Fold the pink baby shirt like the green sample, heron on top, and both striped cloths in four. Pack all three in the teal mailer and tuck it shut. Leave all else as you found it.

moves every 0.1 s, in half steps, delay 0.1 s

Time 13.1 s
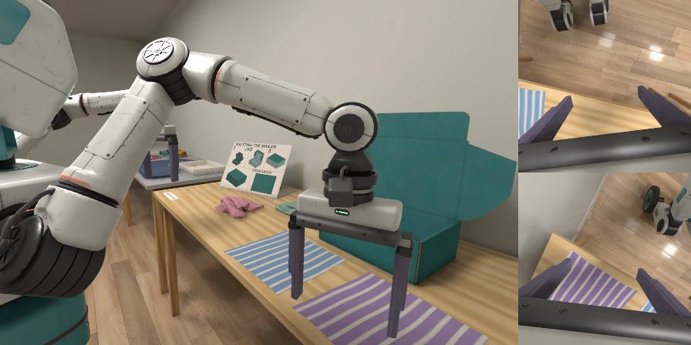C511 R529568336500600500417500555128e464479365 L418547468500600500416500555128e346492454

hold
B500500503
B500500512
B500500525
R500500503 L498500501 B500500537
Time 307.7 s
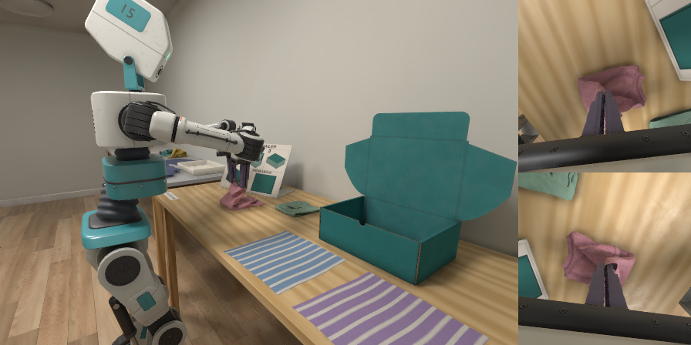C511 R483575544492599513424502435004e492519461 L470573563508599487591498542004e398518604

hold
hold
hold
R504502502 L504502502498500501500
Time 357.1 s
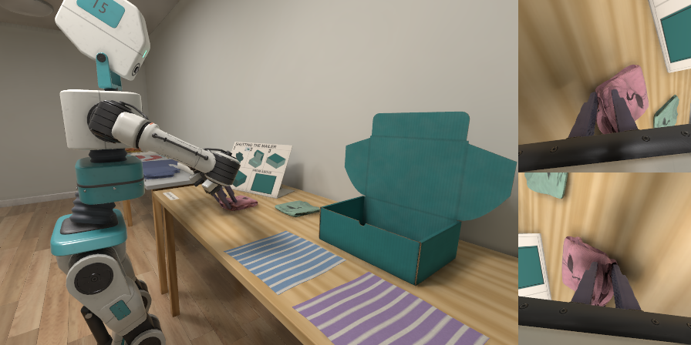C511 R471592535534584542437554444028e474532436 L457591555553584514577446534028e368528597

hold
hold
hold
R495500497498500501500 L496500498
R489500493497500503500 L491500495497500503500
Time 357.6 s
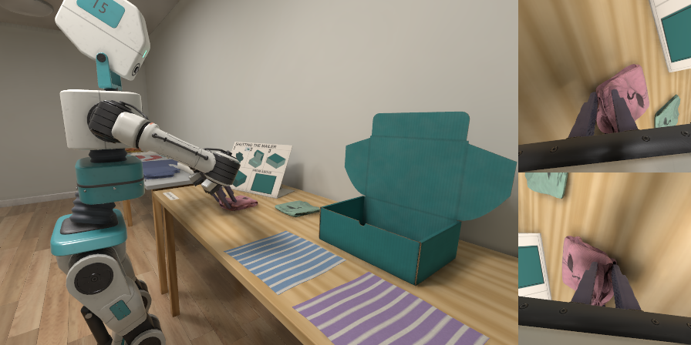C511 R470592534534584541436553444028e474532436 L457591555552584514577447534028e368528597

R481496490494498505500 L482498491495502507500
R475494485492496509500 L476496486495502509503
R472492482490496510500 L473492483495504512500
R474490480490496510500 L472490482493504514500
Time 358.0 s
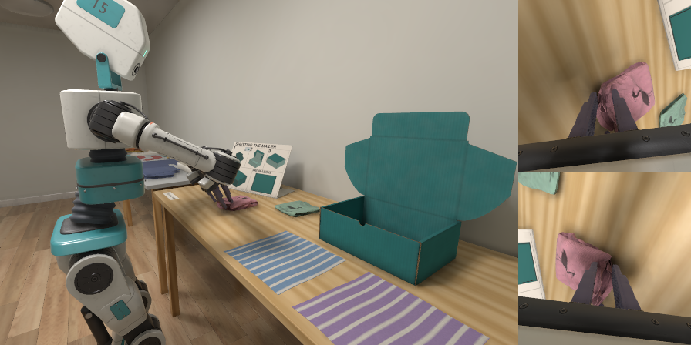C511 R465590531528588537435546440028e475531437 L452590552546588510581453535028e368527598

R475486482489494512500 L473488483493504514500e504478507
R479482484489494512500 L479484486493506514503e505478506
R490480488490494510500 L486482493493508514503
R498480491492492509500 L492480499495508512503
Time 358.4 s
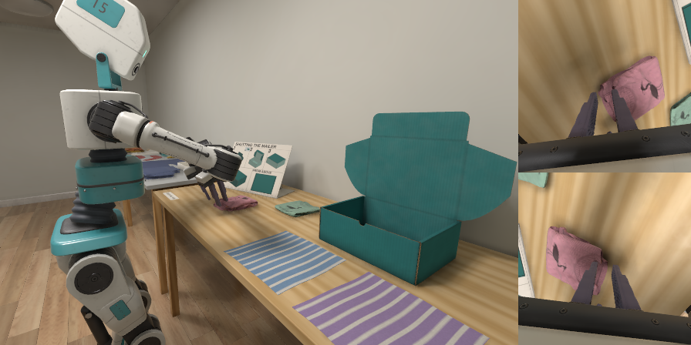C511 R461587528519593532434536434028e476528437 L447587549537593503587464533031e368523599

R504478492491492508500e510474502 L494478505497508513500
R504476492489492506500 L495478507499508511500
R506476492491490505500 L498476510498510510500
R512474493491490505500 L499472511498510510500
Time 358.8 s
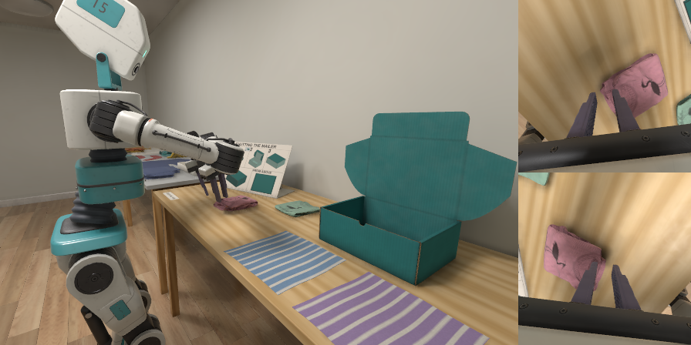C511 R462581526512596526438528427028e478523437 L446582551529596499592472527031e369519600

R518472493491490505500 L501472517500510510500
R520472496493490504500 L504472520502510509500
R517480496494492502500 L505478516501508507500
R513486497496494501500 L503486510500506503500
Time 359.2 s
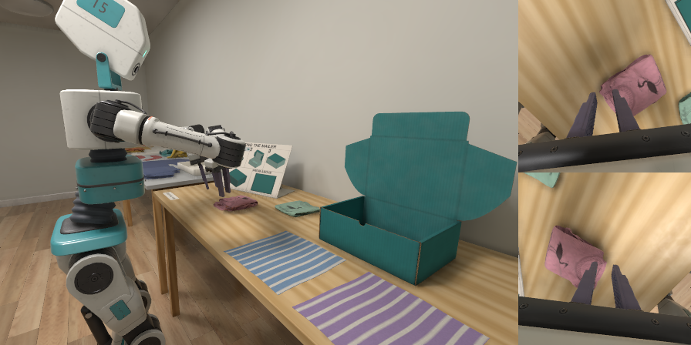C511 R466576525507597521442522421028e479519438 L447576554523597498595478521031e371515601

hold
L501498502500500500500
hold
hold
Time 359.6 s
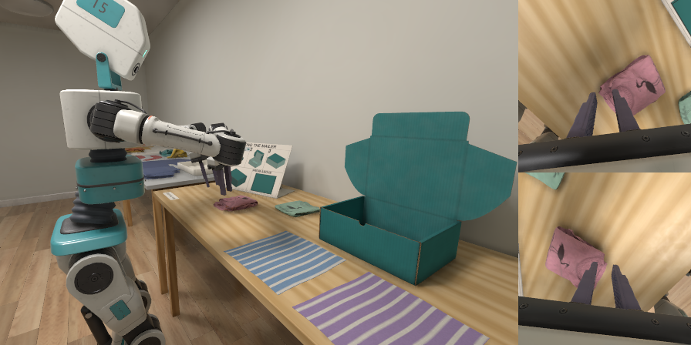C511 R467575525507598521443521420028e479518438 L447575555522597497596478520031e371514601

R506500508500502500500 L508502504498498501500
R515502516500506503500 L520502509497494503500
R528504528499512508500 L538504515495490504500
R537508539500514510500 L552508519494486505500
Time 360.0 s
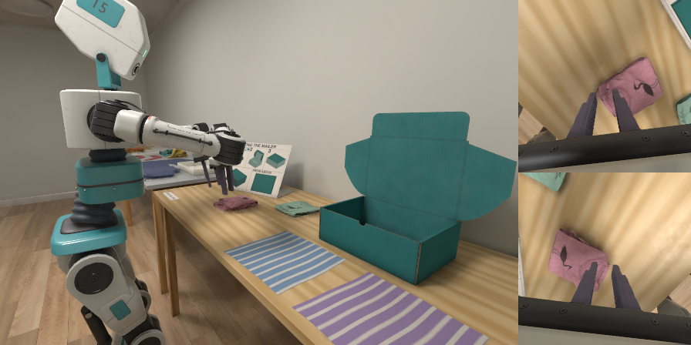C511 R469575527506598520440520422028e479518440 L450575556521598496595480523031e373515600

R541512544499514508500 L556512521492486506500
R541514541498514510497 L553514524492486506495
R540516540498514510500 L550518524494486505500
R539520538498512507500 L548520520494488505500
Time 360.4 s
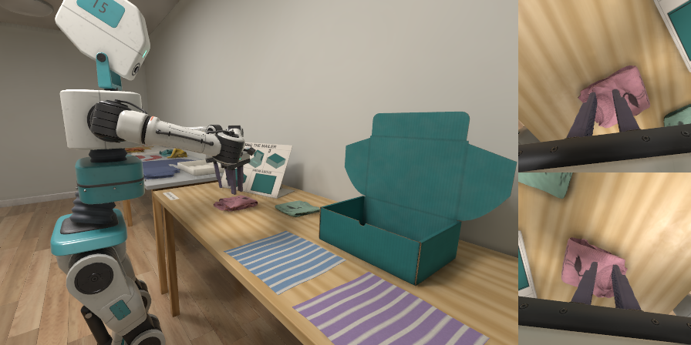C511 R479579537499598518430512430028e476519450 L464579562516598492593488535031e383516594

R538524536497512505500 L546522519494490505500
R536526535496510508500 L544526519495490507500
R536532535496508508500 L539532520495490507500
R535536531495508507500 L535536518495492507500
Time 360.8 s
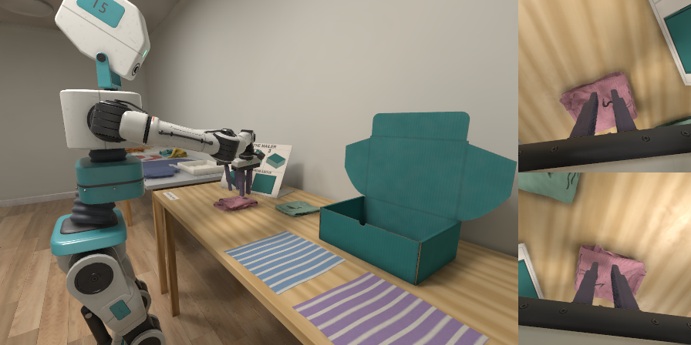C511 R486584544494599515425506434025e473519459 L472584565511599489591494542026e390517589

R525528521495506504500 L526530513497494505500
R516518513498504501500 L514518507
R508508506 L505508503
hold
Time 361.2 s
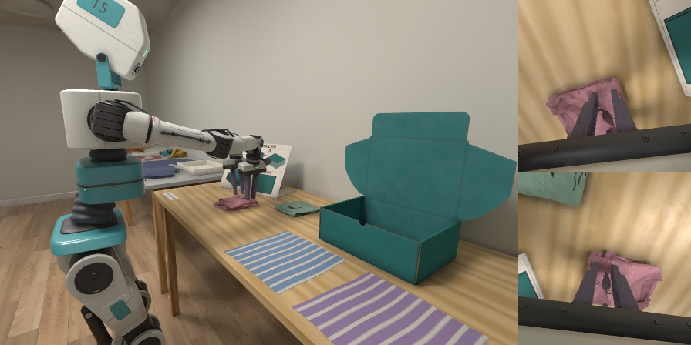C511 R491589548491599513422501437025e467518471 L477589567508599487589498545026e397518582

hold
hold
hold
R500502500 L500502500
R500506500 L501504502
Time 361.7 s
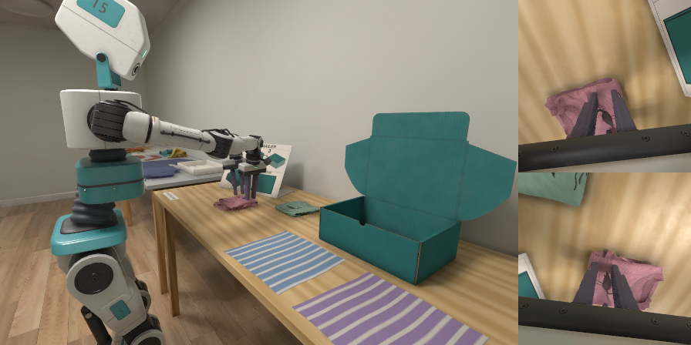C511 R491589548492599513422502437025e467518470 L477589567509599487589498545026e397518582

R500510500 L501508502498500501500
R500510500 L500510500
R500510500 L499512498
R500512500 L500512500
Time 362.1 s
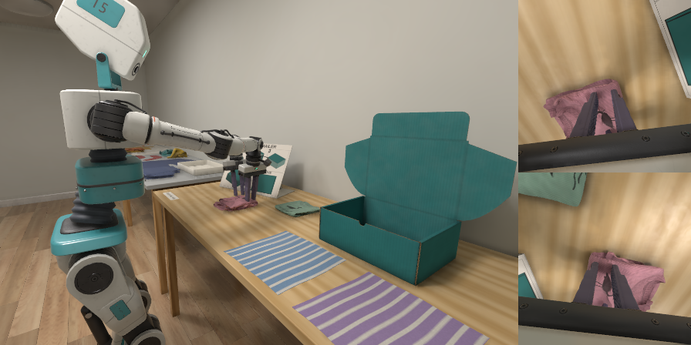C511 R491591548492599513422502437025e466519471 L477591567508599487589499545026e397519581

R500512500 L500510500
R500512500 L500510500
R500512500 L500512500
R500512500 L501512502
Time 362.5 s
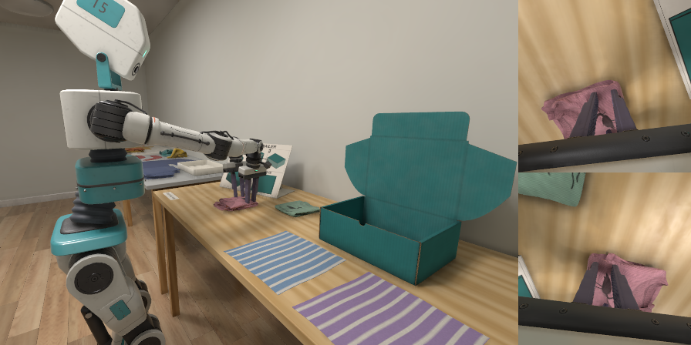C511 R491594548492599513422502437025e466520471 L477594567508599487589499545026e397520580

R500512500 L501510502
R500512500 L500512500
R499512498 L499514498500498500500
R500514497 L500514500
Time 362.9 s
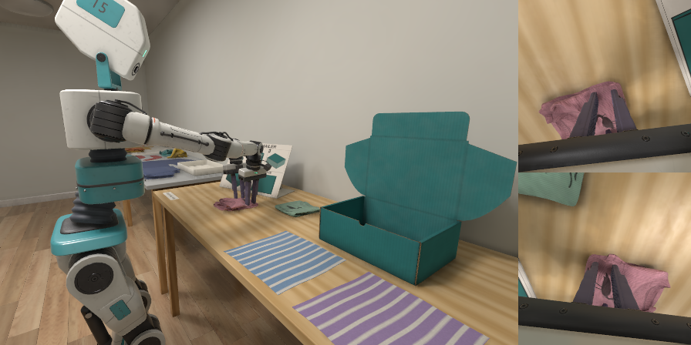C511 R491596548492599513422502437025e465521472 L477596567508599487589498545026e397521580

R502516499 L498512501
R500516497 L499512498
R500516497
hold
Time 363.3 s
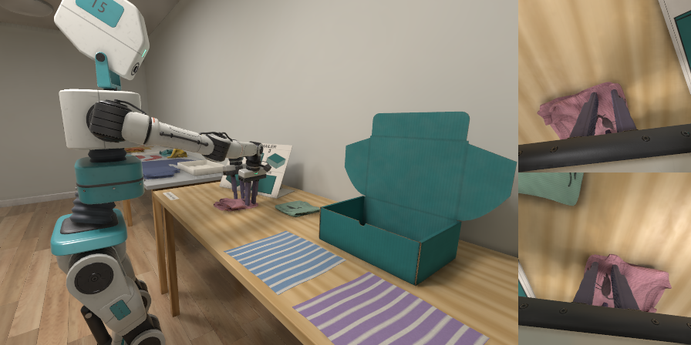C511 R491596548492599514422502437025e465521472 L477596567509599487589498546026e397521580

R501502502500500500500 L501502502500500500500
R502502499
R502506499 L500504500498500501500
hold
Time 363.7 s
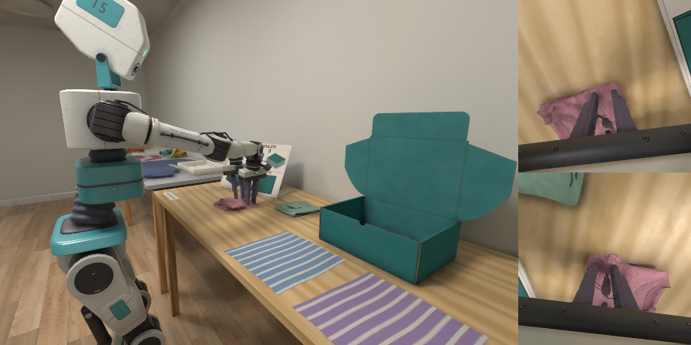C511 R491596548492599514422502437025e465521471 L478596568509599487589498546026e397521580

hold
hold
R500496497497500500500 L497496500
R499484496 L497484500
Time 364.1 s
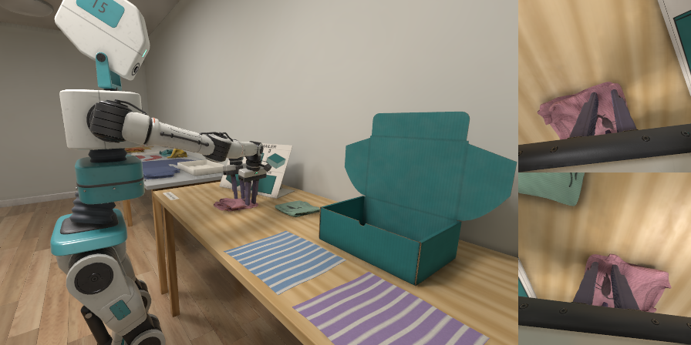C511 R491595548492599513422502437025e465520472 L477596567509599487589498546026e397521580

R497470500497502500500 L494466499
R496462501496502498500 L492452499500502500500
R491474508495500497500 L485452504502504499500
R488492510495498497500 L478462511503508497500
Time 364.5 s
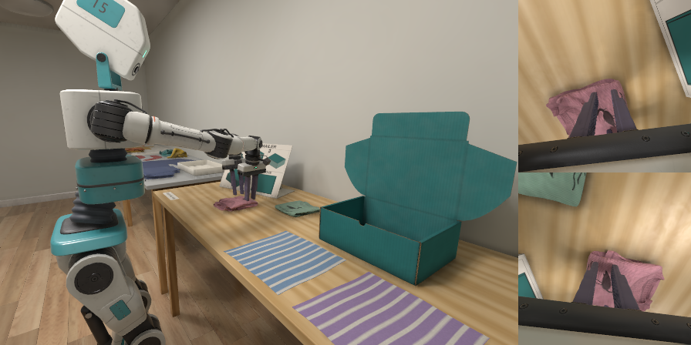C511 R490589548493599510422501438025e466517472 L475587568509599487590498544026e395517584

R487500516492496496500 L466468518503512497500
R484500521491494495500 L458470524505516496500
R477500529491494492500 L448476532506522495500
R479502528491494492500 L443484534508524494500
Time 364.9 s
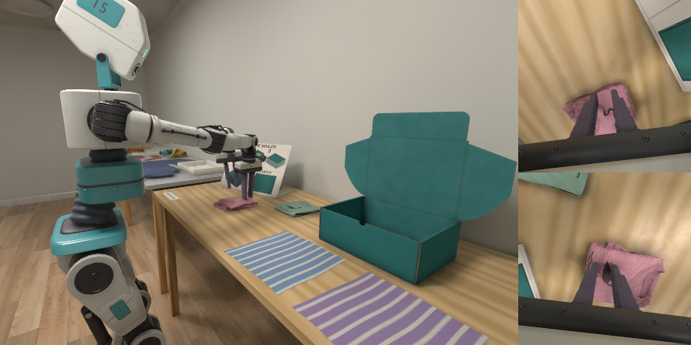C511 R486589553497600504424500435025e458514483 L466580573511599490594493533026e385515593

R487502519 L453492528506518495500
R495500507499498498500 L470498517503512497500
L488500507
L497500503500502500500
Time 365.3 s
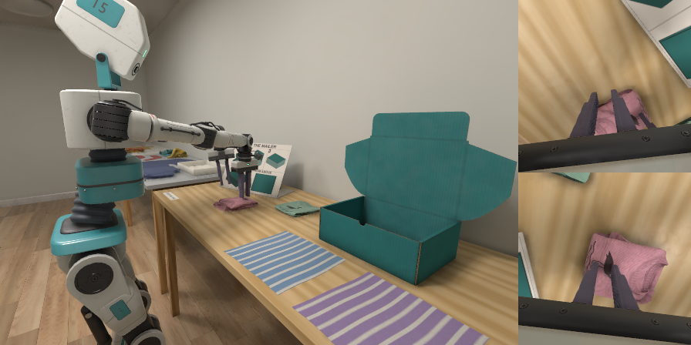C511 R485589555499600501426500433025e452512488 L459579578513599492597489523026e377515598

hold
L500502500
hold
hold
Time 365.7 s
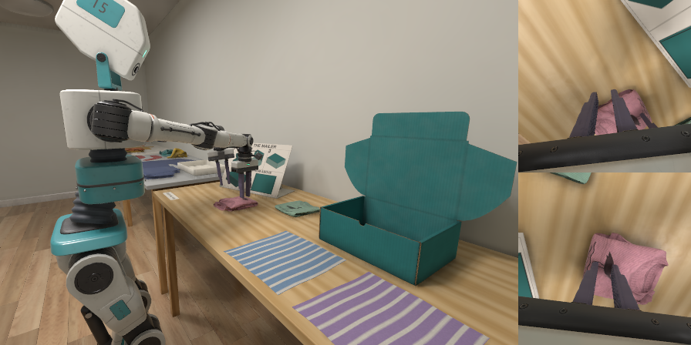C511 R485589555499600501426500433025e452512488 L459579578513599492597489523026e376515598

hold
R499500498 L500500497
hold
hold
hold
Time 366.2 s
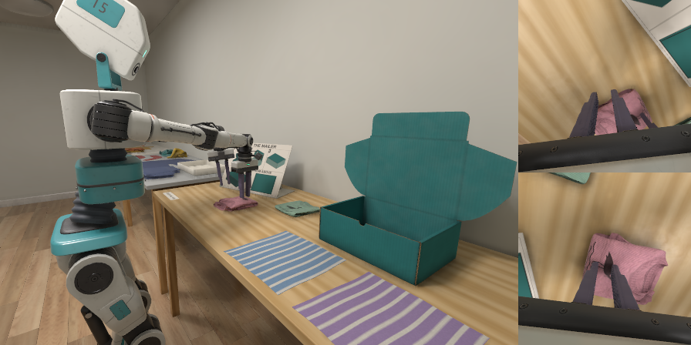C511 R485589555499600501426500433025e453513488 L459579577513599492597489523026e377515598

hold
R498502504503500500500
R498502507506500501500
R496504508507498499500
R493506511510498500500
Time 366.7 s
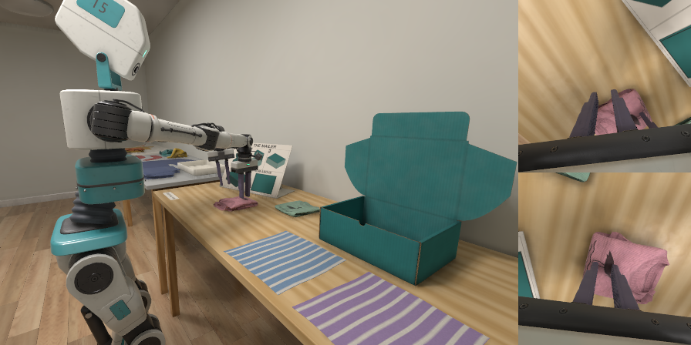C511 R484589556499600504426502433025e455514485 L459579577513599492597489523026e377515598

R493506511510498500500
R496506508508500501500
R497508505506500501500
R495512504
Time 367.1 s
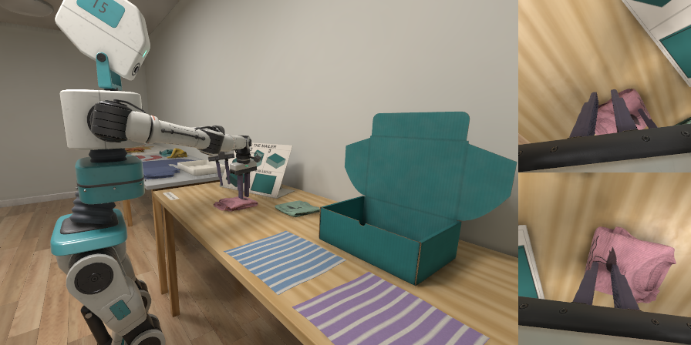C511 R483591558499599510426506433025e459517480 L459579577513599492597489523026e377515598

R497512503
R500512503
R501510502
R500510500
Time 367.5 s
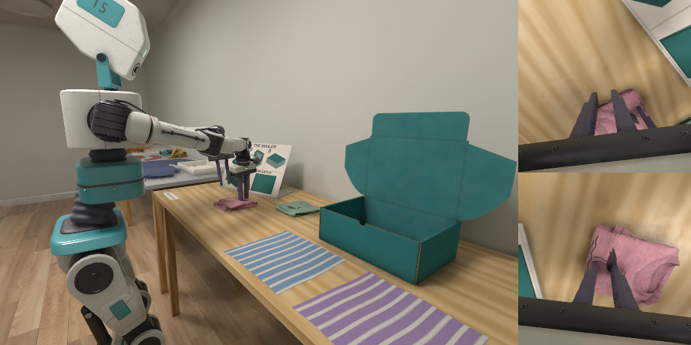C511 R483593559499599511427507432025e458518481 L459579577513599492597489523026e377515598

R500512500
R500512500
R500512500
R500514500
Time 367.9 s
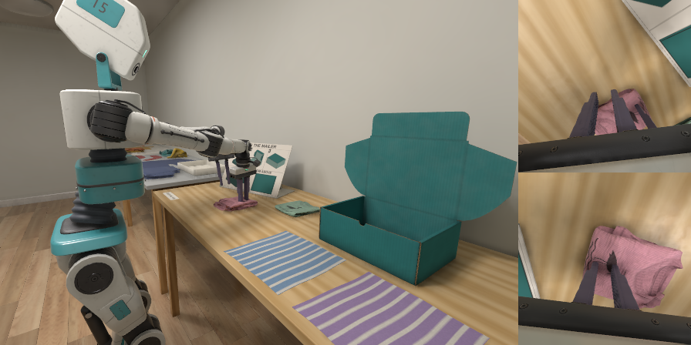C511 R483595559499599511427507432025e457518482 L459579577513599492597489523026e377515598

R500516500
R500518500
R501502502
R500500500
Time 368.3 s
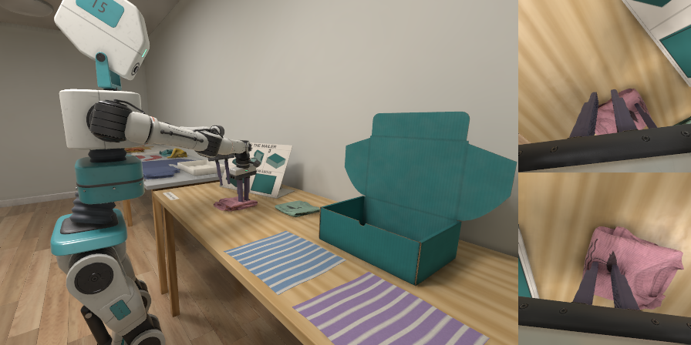C511 R483596559499599511427507432026e456518483 L459579577513599492597489523026e377515598

hold
hold
hold
hold
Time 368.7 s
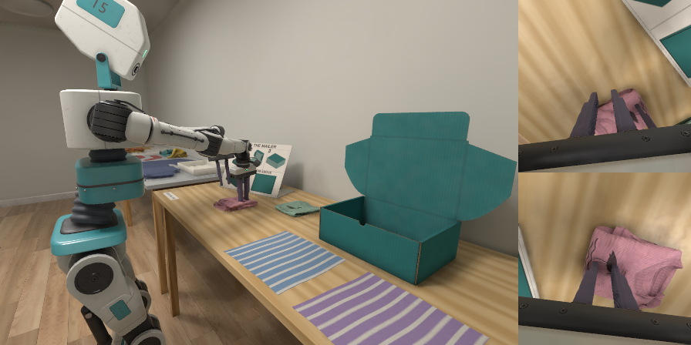C511 R483595559499599511427507432025e457518482 L459579577513599492597489523026e377515598

R499498498 L500500500500502500500
R499486496503498500500 L498498501500506500500
R499470493504496499500 L496496501502510499500
R498458488503494497500 L493492501503514497500
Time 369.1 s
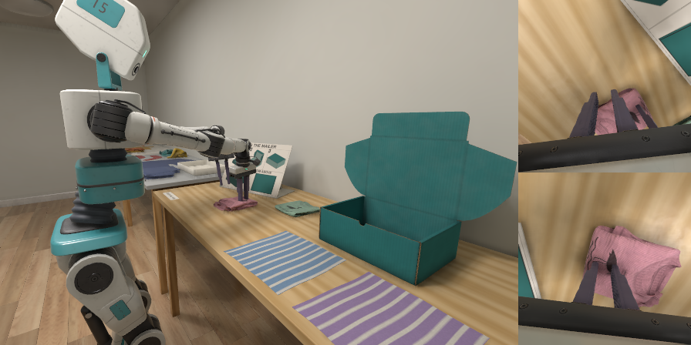C511 R483592558499599512428508431025e461518478 L459579578513599492598488519026e376515598

R499460483503492497500 L492492499503516497500
R499470480502490499500 L492494499503516500500
R499476480499490498500 L493494498503516500500
R499476480500488497500 L493492498502516499500
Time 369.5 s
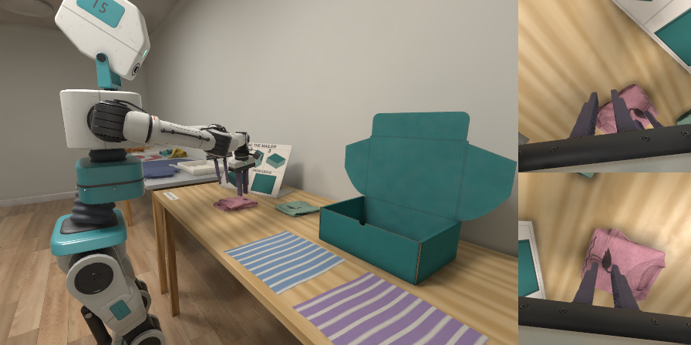C511 R482584554501599513433510427025e467516471 L457577577513599493599487506026e375514599

R499476477500486497500 L492492499502518499500
R500478474500484497500 L492494496504518499500
R500478474500484497500 L492494496504516499500
R500480472500482497500 L492492496503516500500
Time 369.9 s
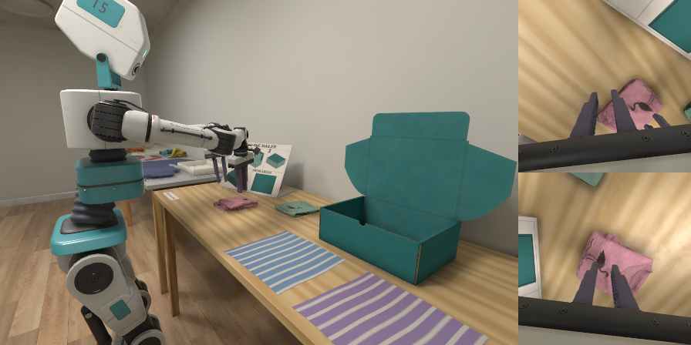C511 R482580549502599514441512420025e470515466 L455576577514599493599486494026e374513600

R500482469500480497500 L492492496502516499500
R502484467500480497500 L492494496503518497500
R502484467500478497500 L490494498504518499500
R501484466499476496500 L492492496504516499500
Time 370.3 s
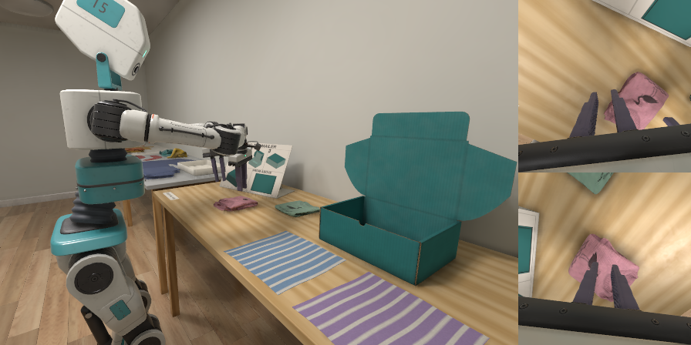C511 R482575542502599515456515411025e475514457 L453574576514599494597485479026e372512601

R501486463499476496500 L491492495504516499500
R502488462497474497500 L489494496503518500500
R503488459497472497500 L491494495503518500500
R504490458499472496500 L491492495504518499500
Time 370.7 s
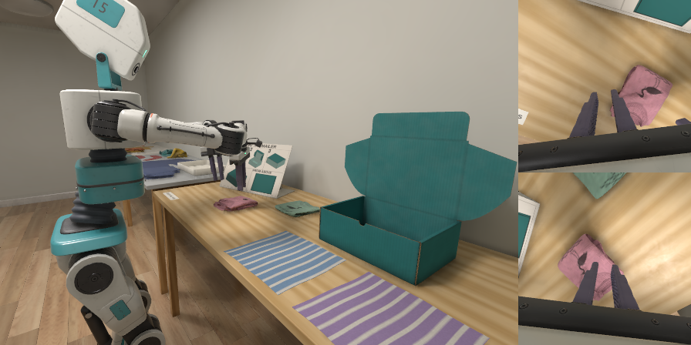C511 R482572533503599515476515404025e479512448 L451572575514599495593486466026e371511601

R505492455499470496500 L489492493504518499500
R503494453499468496500 L489494493504518499500
R503496453499466496500 L491494495504518499500
R503498453499468496500 L491492495504516499500
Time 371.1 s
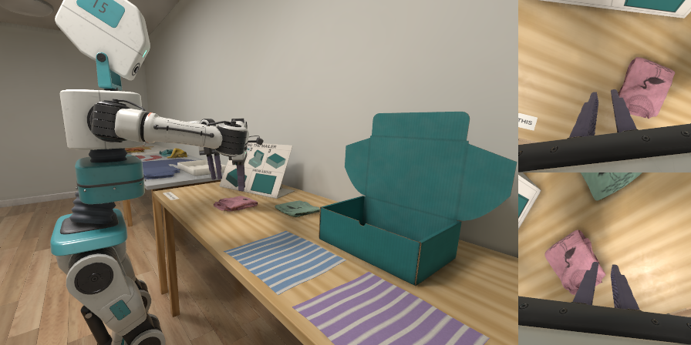C511 R483571523503599515500515401025e481512438 L449571574514599496587486453026e369510602

R502500465499476496500 L492494496502512499500
R501500479499484498500 L495498497502508499500
R500500490
L500500500
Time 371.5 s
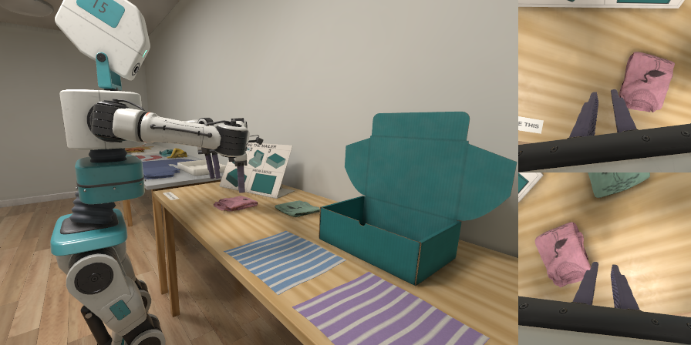C511 R483571517503599515514515402025e481511432 L447570573515599497584486447026e368510603

R500500500500500500500
hold
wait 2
B500500502
B499500507
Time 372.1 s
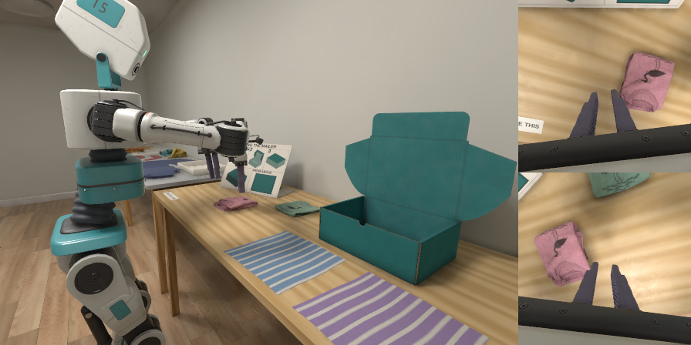C511 R483571517503599515514515402025e481511433 L447570573514599497584486447026e368510603

B497500516
R500500500 B495500524
B494500532
R498500501 L498500501 B492500540
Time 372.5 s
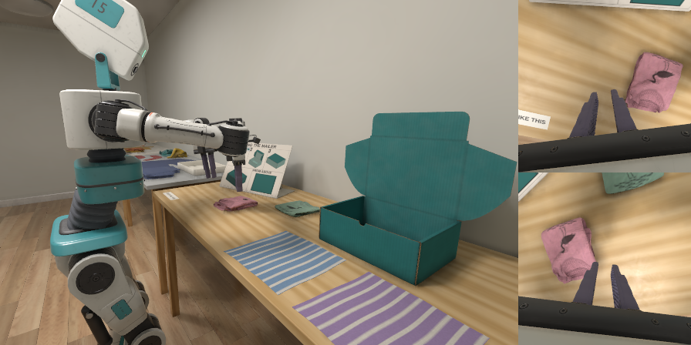C511 R478571525502599515521515403025e482511440 L439570578515599498587486453026e357510602

L498500501 B491499547
B490499553
B489499559
R501500502 L498500501 B488500565
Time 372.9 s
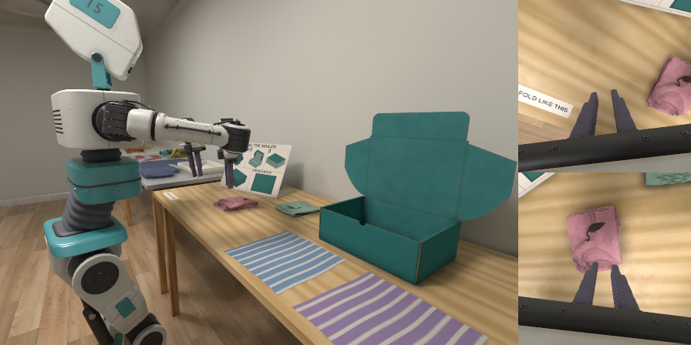C511 R465571540499599515536515408025e482511457 L417570586515599501594486468026e333510596

B487500570
R498498501 B487499573
B486498576
B485499579
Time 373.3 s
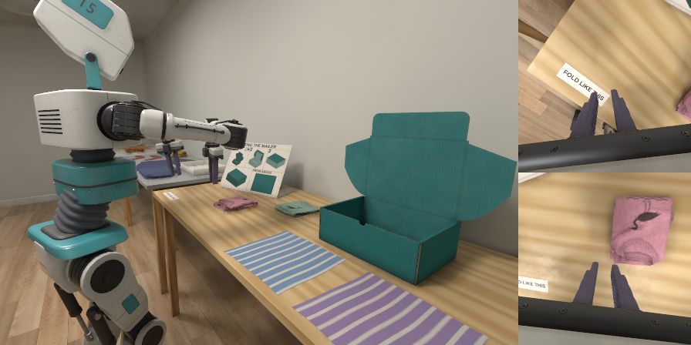C511 R442571558496599515556514418025e478511481 L385570592514599504598486490026e301510583

L499500498 B485499580
B485499581
B485499581
B485499579
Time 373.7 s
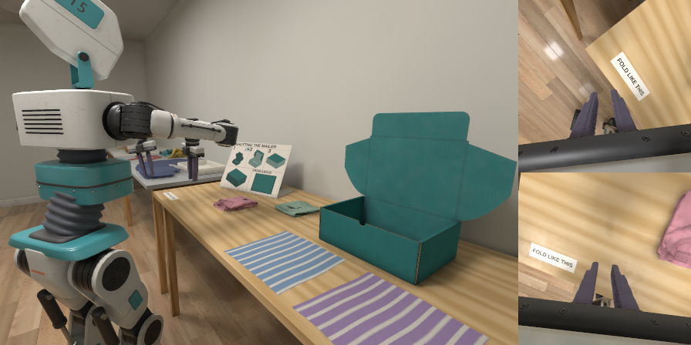C511 R413571571492599513574514435025e467511505 L349570589513599507598486515026e270510560

B486499577
B486499575
B487499571
B488499567
